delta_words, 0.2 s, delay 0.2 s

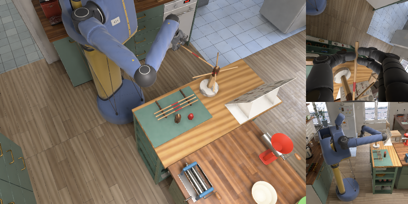R 242 1268 1245, 32 88 34, 60 -47 65, 2, tips 0 -14 159, 15 11 160, -15 11 160. Base. Camera 2419, 2 86 50, 100 -3 0

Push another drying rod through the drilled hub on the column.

R right 10 near 8 tipaway 0 close 2t500511494i500493497m500490494 B500500500
